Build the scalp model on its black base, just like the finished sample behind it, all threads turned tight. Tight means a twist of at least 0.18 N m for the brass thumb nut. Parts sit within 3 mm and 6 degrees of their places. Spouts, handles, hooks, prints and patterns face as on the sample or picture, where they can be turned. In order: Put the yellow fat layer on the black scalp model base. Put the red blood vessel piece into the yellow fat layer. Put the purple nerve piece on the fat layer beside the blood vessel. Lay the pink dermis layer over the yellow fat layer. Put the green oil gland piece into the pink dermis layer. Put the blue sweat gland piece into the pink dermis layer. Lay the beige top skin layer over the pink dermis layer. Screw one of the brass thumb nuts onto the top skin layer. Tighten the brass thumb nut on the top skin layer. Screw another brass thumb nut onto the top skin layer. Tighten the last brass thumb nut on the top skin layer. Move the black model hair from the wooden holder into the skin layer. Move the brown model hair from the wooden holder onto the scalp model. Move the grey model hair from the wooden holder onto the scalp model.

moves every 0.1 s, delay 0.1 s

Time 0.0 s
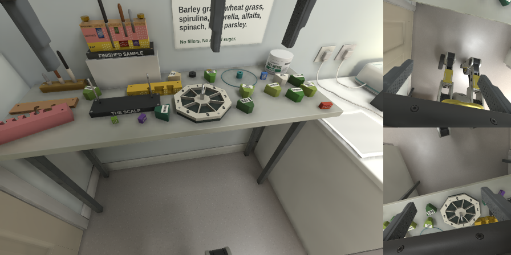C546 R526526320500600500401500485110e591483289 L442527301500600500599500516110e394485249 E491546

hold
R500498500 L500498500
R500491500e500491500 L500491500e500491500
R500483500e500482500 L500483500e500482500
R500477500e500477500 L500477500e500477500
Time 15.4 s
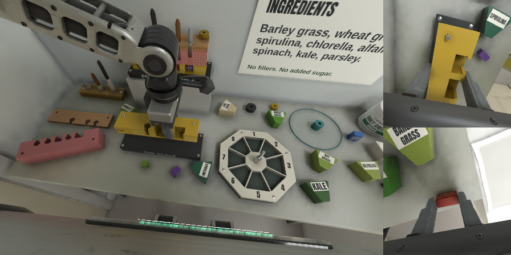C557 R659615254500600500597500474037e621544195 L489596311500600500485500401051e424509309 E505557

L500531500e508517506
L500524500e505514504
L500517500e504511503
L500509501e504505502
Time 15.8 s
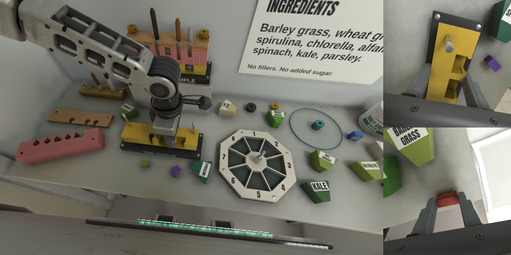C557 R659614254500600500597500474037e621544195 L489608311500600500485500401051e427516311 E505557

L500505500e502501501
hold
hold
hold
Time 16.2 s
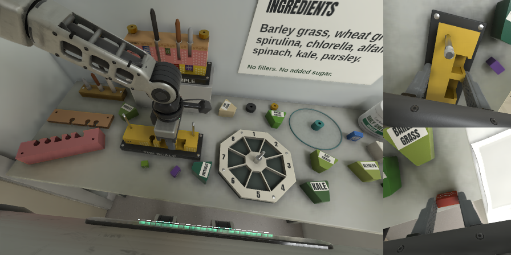C557 R659615254500600500597500474037e621544195 L489610311499600500486500401051e428517312 E505557

R499493500 L500501501500500499511
R497483501 L500500501
R489468506 L500494500
R479456512e498496495 L499487499500500500500
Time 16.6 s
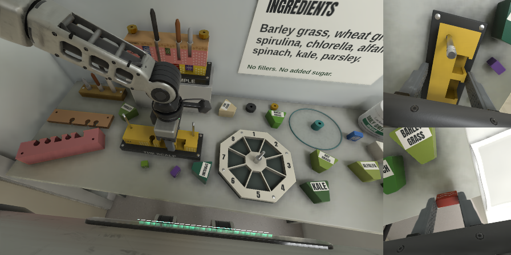C557 R658610255500600500597500474037e621543194 L489610311500600500486500401062e428518312 E505557

R467453518500499500500e500497499 L498479499500498500500
R458458522e503497504 L496476497500495500500
R451468526499499500500e507497511 L489483495500487500500
R446478528e509498514 L481493491500477500500
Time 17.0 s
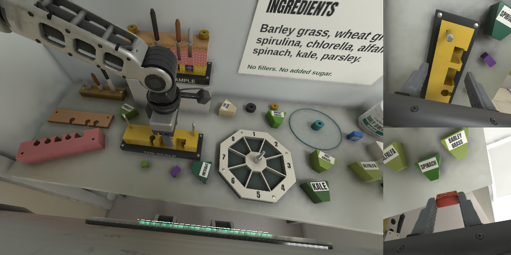C557 R643591263501600500597499475037e621542194 L488602311500600500491500400062e425513310 E505557

R443485528500499501500e511495519 L473498488500466500500
R442488527500498501500e514490525 L467500487500459500505
R442490526e515489533 L464500487500455500500
R441491526500499501500 L463500488499454500500e456513476
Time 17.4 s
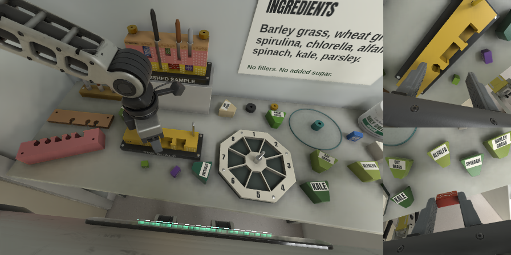C557 R619584275501600500597499477037e626539202 L475601305500600500542500409067e414511305 E505557

R441490525501499501500 L463500490499454500500e456517472
R441491523500498501500 L462501491500453500500e456522466
R441492523 L462500494500453500500
R440493522500499501500 L462500496500454500500
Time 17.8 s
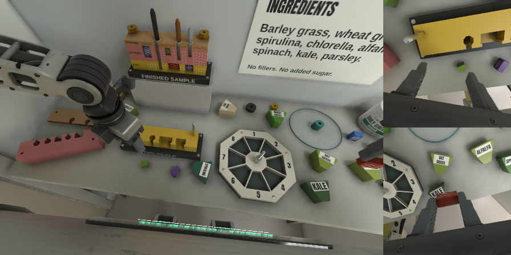C557 R593580285501600500598499479037e632531221 L459600301500600500591500458067e395517293 E505557

R440494521501499501500 L463501497500454500500
R440495520501499501500 L463501498500454500500
R439495520500499501500 L462500500499454500500
R438495519500499501500e465472570 L462500503499454500500
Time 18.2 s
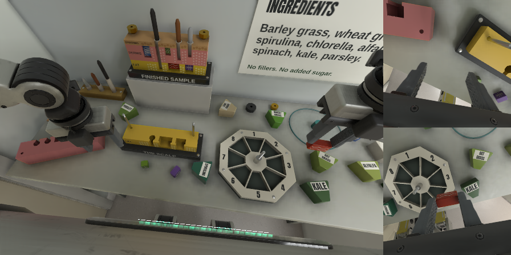C557 R568578293500600500598499480037e630518251 L443601300501600500597499526067e381523274 E505557

R438496518500498501500 L462500504500454501500
R438497517 L463500506500454501500
R438498516501499501500 L463500508500454500500
R437499516501499501500 L462500510500454500500
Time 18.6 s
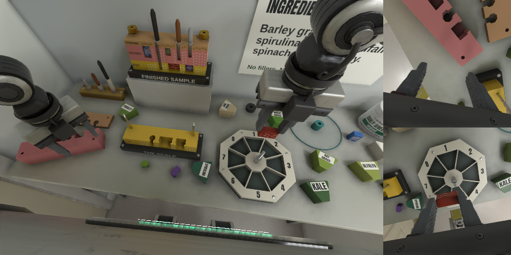C557 R541576300501600499598499482037e612509279 L427601302500600500558500582067e375527258 E505557

R437499514e441492539 L462500511500455500500
R436500513500499501500 L465500511500457500500
R436502512501498501500 L471500511500465500500
R437506511 L478501509500474501500
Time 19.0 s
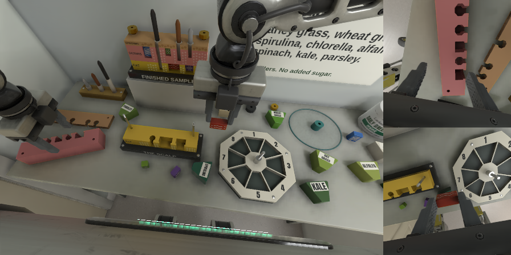C557 R514577305500600499599500484037e588506296 L411601307501600500496500600067e373530248 E505557

R439517510500499501500 L488505506500484501500
R443529509500499501500 L495509503500493500500
R454539507 L498508501500498500500
R467543506501499500500 L500505500
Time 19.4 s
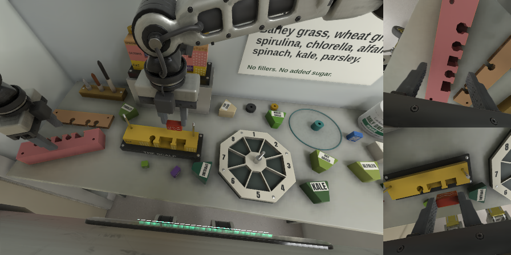C557 R489586309500600499599500486037e562512304 L406604309500600499476501597067e373530248 E505557

R482536504
R492524503 L500501500
R498513502501500501500
R500506501
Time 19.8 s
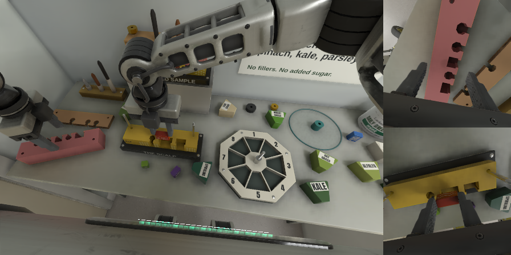C557 R482599310500600500599500486037e550521305 L406604309500600500476500597067e373530248 E505557

hold
hold
hold
R501501500
R502503500
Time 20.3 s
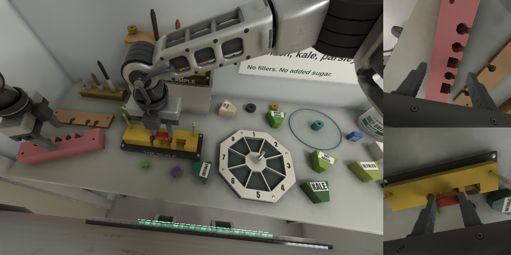C557 R482600310500600500599500486037e550522305 L406605309500600500476500597067e373530248 E505557

R502504500
R501505500
R501505500
R500506500
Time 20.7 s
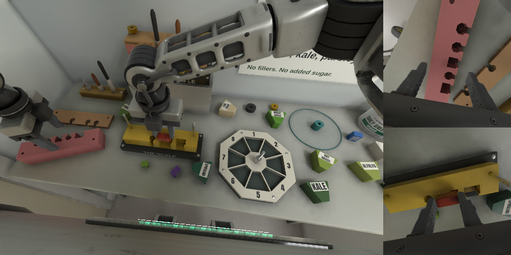C557 R483602310500600500599500486037e551522305 L406604309500600500476500597067e373530248 E505557

R500506500
R500508500
R500500501
R499500500
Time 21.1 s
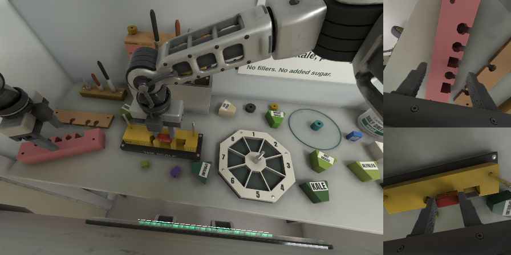C557 R483602310500600500599500486037e551523306 L406604309500600500476500597067e373530248 E505557

hold
hold
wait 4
R499499499
R499501499
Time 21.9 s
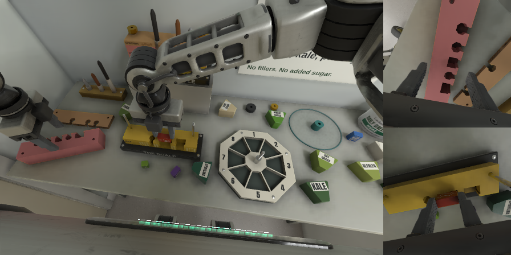C557 R483602310500600500599500486037e551523305 L406604309500600500476500597067e373530248 E505557

R499503500
R500506500
R500509500
R500500501
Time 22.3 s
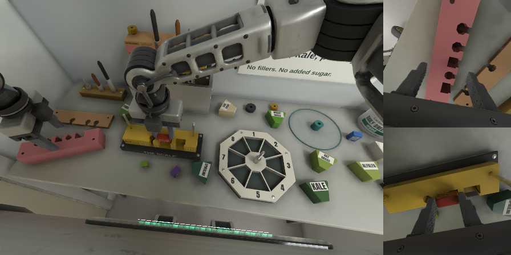C557 R483602310500600500599500487037e551523305 L406604309500600500476500597067e373530248 E505557

R499500500
R499500500
hold
hold
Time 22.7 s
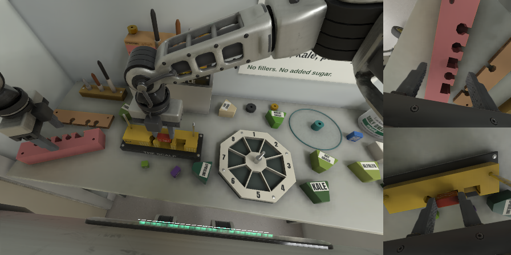C557 R483602310500600500599500486037e551523305 L406604309500600500476500597067e373530248 E505557

hold
R500500500
R500497500501500500500
R500493500502500500500
R499492501505500499500
R498494501508500499500
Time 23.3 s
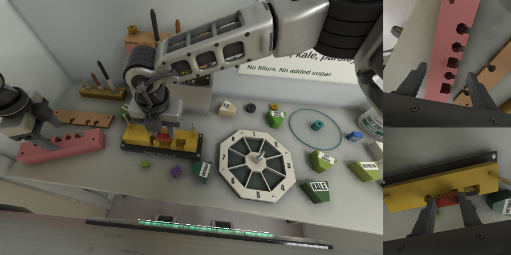C557 R483600310500600501599500486037e551522305 L406604309500600500476500597067e373530248 E505557

R499498500506500499500
R500501500503500500500
R500503500
R500504500
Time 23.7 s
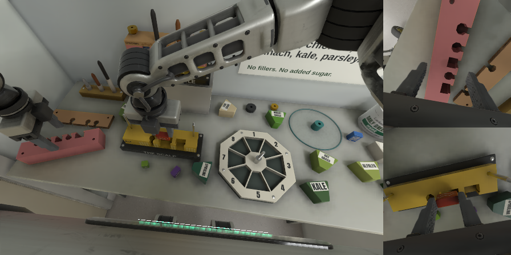C557 R482599310501600510599500487037e549519305 L406604309500600500476500597067e373530248 E505557

hold
hold
hold
R501501500
R502503499
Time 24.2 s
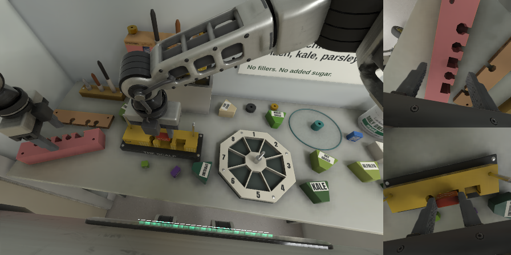C557 R482600310501600510599500487037e549519305 L406604309500600500476500597067e373530248 E505557

R502505499
R501505500
R500505500
R499506500
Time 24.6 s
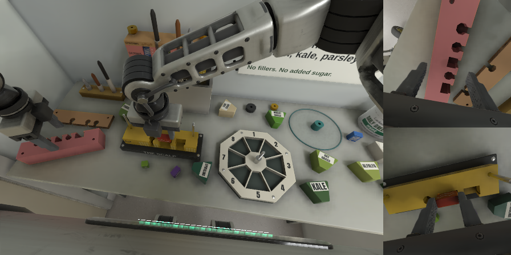C557 R483602310501600510599500487037e549520305 L406604309500600500476500597067e373530248 E505557

R499507500
R499506500500500500500
R499505500
R499505500
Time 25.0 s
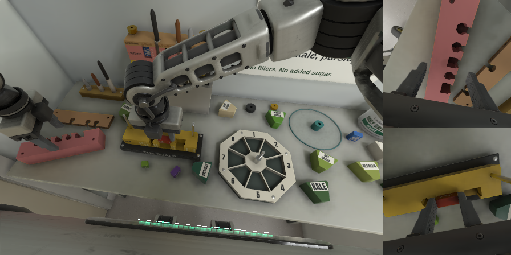C557 R483605309501600510599500486037e549522305 L406604309500600500476500597067e373530248 E505557

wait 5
R500500500500500500500
hold
hold
hold
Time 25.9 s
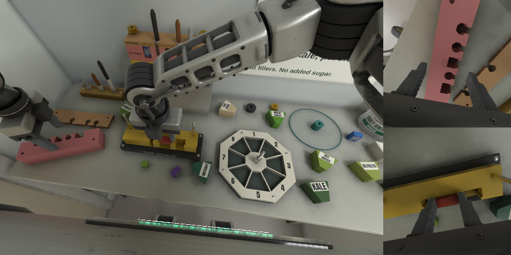C557 R483605310502600509599500486037e549522305 L406604309500600500476500597067e373530248 E505557

R500500500500500500511
hold
hold
hold
R500498500
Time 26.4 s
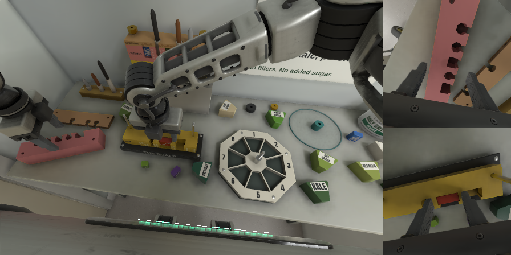C557 R483605310501600509599500486048e549522305 L406604309500600500476500597067e373530248 E505557

R500493500
R500490498500497500500
R502492494499490499500
R505495488498481499500
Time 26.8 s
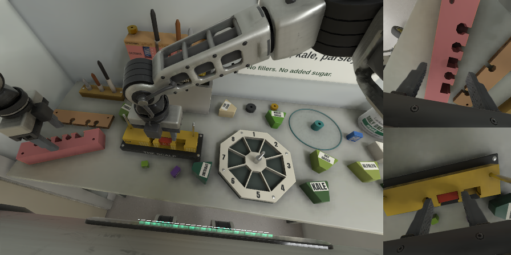C557 R483603309501600510599500488048e549521305 L406604309500600500476500597067e373530248 E505557

R507497480497470498500
R509499473496460498495
R511500469495455498500
R511504471495456499500
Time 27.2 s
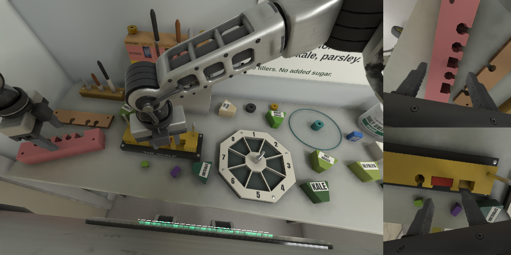C557 R486601301501600506595498530043e552519305 L406604309500600500476500597067e373530248 E505557

R509511476496463499500
R506517482497473499500
R503519490499485500500
R502516496499494500500
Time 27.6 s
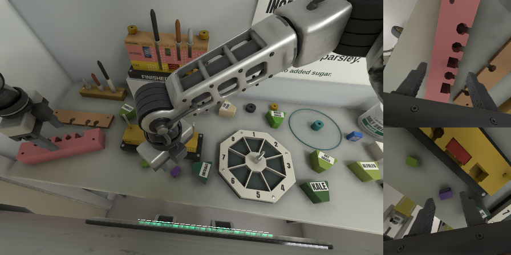C557 R490605291500600501566499575043e554522305 L406604309500600500476500597067e373530248 E505557

R501510499
R500505500500500500500
hold
hold
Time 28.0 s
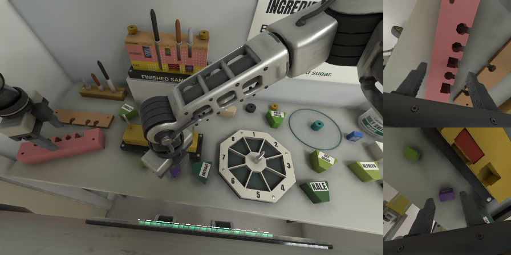C557 R490610289500600500561500579043e554525306 L406604309500600500476500597067e373530248 E505557

R499503500500495500500
R499506500500490500500
R499508500500490500500
R499509501500494500500
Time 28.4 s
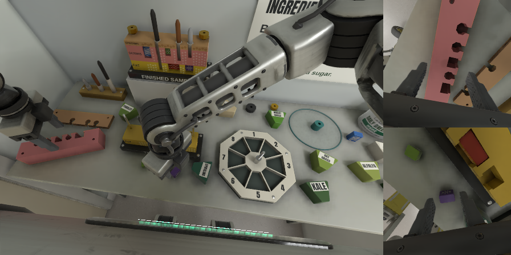C557 R490612289500600500556500583043e553526306 L406604309500600500476500597067e373530248 E505557

R500508501
R500505500
R500502500
R500502500500501500460
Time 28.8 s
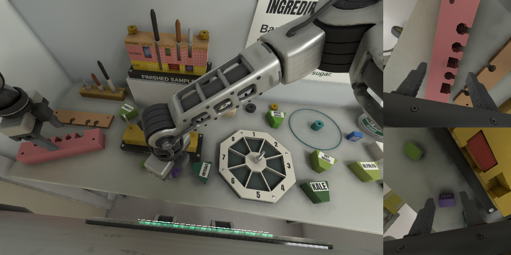C557 R490615290500600500551500586043e552528305 L406604309500600500476500597067e373530248 E505557

R500501500500500500460
R500500500500499500460
R500500500
hold
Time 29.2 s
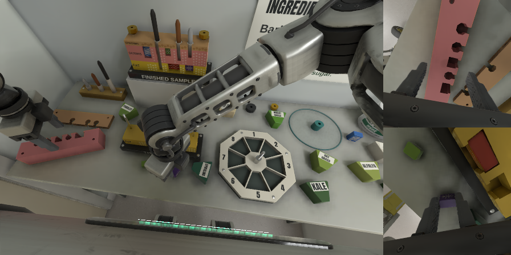C557 R490615290500600500551500586028e552528306 L406604309500600500476500597067e373530248 E505557

hold
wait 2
R500492500 L500505500
R500483502500502500500 L500511500
R501470506500511500500e509479500 L500516500
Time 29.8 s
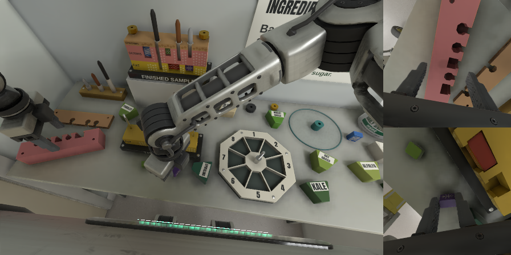C557 R490613290500600500551500586028e552527306 L406606309500600499476501597067e373530248 E505557

R503462511500521500500e511474499 L500518500
R504466518500532500500 L500515500
R505477523500541500500 L500510500500501500500
R506488526500547500500 L500506500
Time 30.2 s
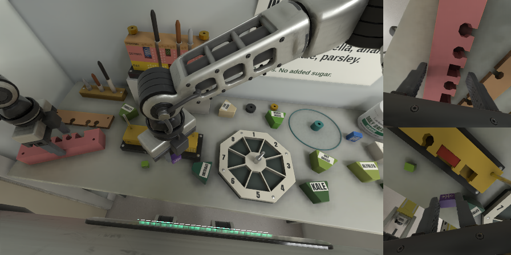C557 R491599296500600500579500562028e557518305 L406613309500600499476501597067e374529251 E505557

R506496526500547500500 L500503500500501500460
R505500522500542500500 L500501500501500500460
R504501518500533500500 L500501501501499500460
R502504512500521500500 L500501500500499500490
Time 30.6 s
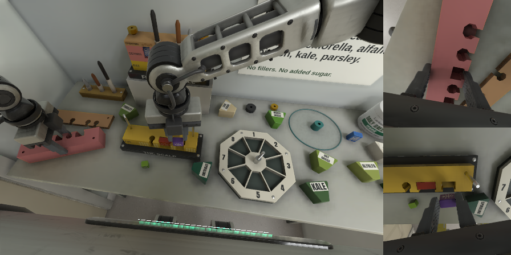C557 R493597306500600500600500501028e561517305 L406614309500600500476500597052e374530252 E505557

R501508506501511500500 L500501500500499500490
R500508502 L500501500500499500490
R500505500
hold
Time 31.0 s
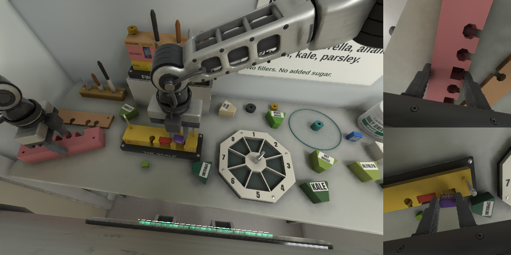C557 R494600308500600500599500486028e561519305 L406614309500600499476501597052e374529252 E505557

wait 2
R500501501
R499503502
R499505503
R500505501
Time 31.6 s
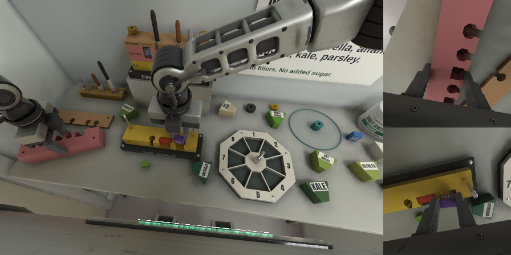C557 R494601309500600501599500486028e561519305 L406614309500600499476501597052e374529252 E505557

R500506500
R500506500
R500508500
R500500500
